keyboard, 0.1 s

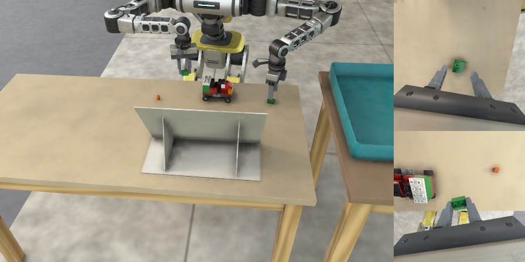R -77 834 1376, 0 100 0, -99 0 -11, 30. L 301 897 1284, -1 100 1, 43 0 90, 56. Base. Camera 948, -2 65 76, 100 3 0

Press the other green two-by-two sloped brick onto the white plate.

R> d13 r3 s2 q10 x10
